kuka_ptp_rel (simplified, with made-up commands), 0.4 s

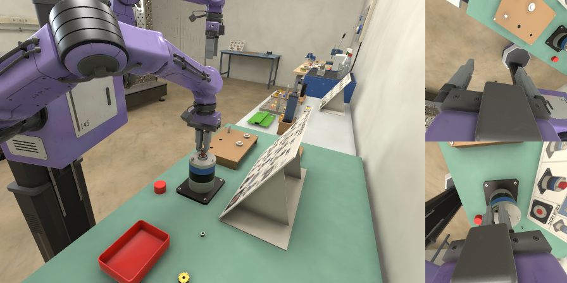R joints 124 1 61 89 105 80 150, 444 64 137, 0 0 -100, 98 -20 1, 15. L joints 170 -11 -44 94 48 -104 -11, 392 437 384, 0 0 -100, 0 -100 0, 94. Torso joints 741. Base. Camera 562 -557 488, -12 88 -46, 98 17 7

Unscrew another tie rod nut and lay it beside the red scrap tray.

R: PTP_REL {A1 -0.49, A2 0.36, A3 0.23, A4 -0.02, A5 0.02, A6 0.01, A7 -1.91}
R: GRIP(0.0)
